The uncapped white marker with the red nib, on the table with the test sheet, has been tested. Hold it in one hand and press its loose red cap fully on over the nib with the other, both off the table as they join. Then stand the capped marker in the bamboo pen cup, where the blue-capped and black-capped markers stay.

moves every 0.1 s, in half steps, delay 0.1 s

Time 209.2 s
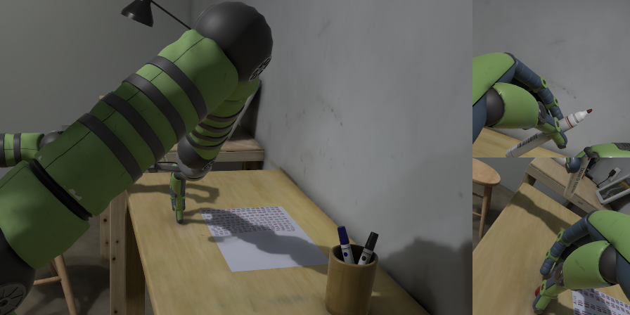C517 R473623544496597523482477596026t515520647i523561644m506561644e496516434 L456591563588520457455564438011t515472647i522446644m506446644e307602540

Rt500505500i500494500m500495500 L497500501468492506500
Rt500505500i500494500m500495500 L497500501469492504500
Rt500505500i500494500m500495500 L497500501469490504500
Rt500501500i500494500m500495500 L499500502467490503500
Rt500504500i500497498m500499499 L498498503467492503500
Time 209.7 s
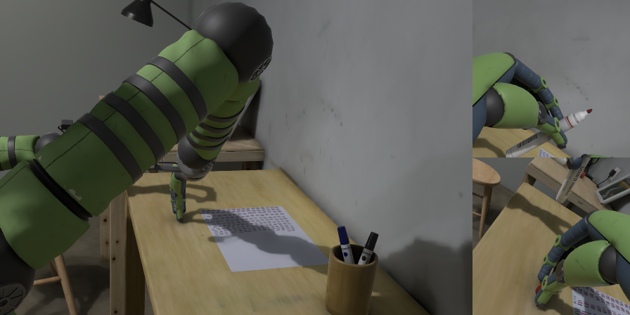C517 R473623544496597523482477596012t515526647i523553644m506554644e497516434 L456591564590513458457546422011t515472647i522446644m506446644e305606539

Rt501513500i498494496m500497498 L498500503467492503500
Rt501523499i497490495m500495497 L496500502468492506500
Rt502523499i497488495m500494497 L497500501469492504500t502471497i498517493
Rt502522498m499492496 L498498499479494503500
Ri498487494m499491496
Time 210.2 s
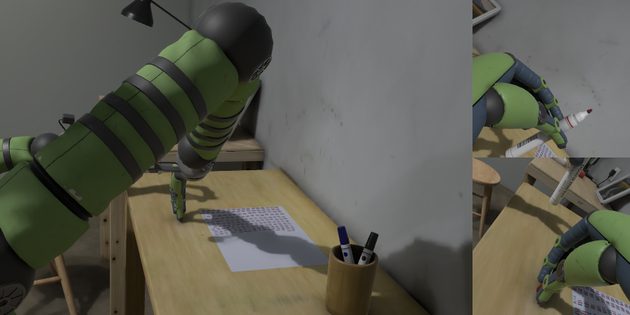C517 R473623544496597523482477596008t514530647i523551644m506554644e497516434 L456591565592506462462524411011t515472647i523446644m506446644e305610537

hold
hold
hold
R498474499 L500500500487498501500
R498448499 L499500502477494502500
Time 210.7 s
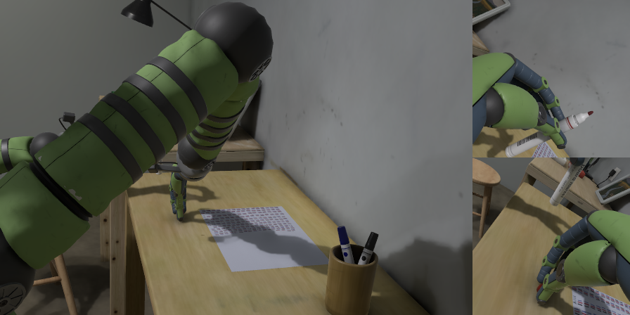C517 R473623544496597523482477596007t514530647i523550643m505554644e497516434 L456591565593505463463519409011t514472647i523446644m506446644e305611537

R496412502 L499500502472494503500
R495392504500504500500 L498498499475494503500e508526491
R489378510500508500500 L498498499482496503500
R487372513500512500500 L498498499487496501500
R485372516500514500500
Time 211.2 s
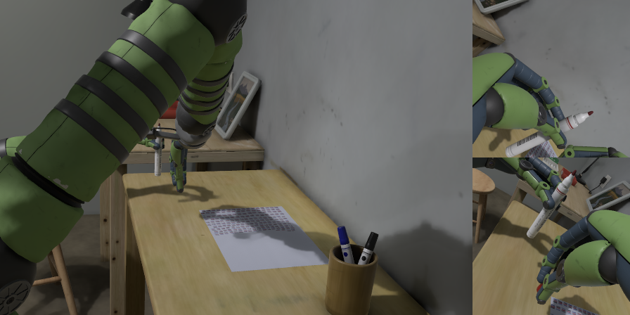C517 R472604546497597523484477596007t514530647i523550643m505554644e487505430 L456591565594500466466502406011t514472647i523446644m506446644e306615535

R484372518500514500500
R484372518500514500500
R482376521500514500500
R469392537500512500500 Lt504471497
R453414555500510500500
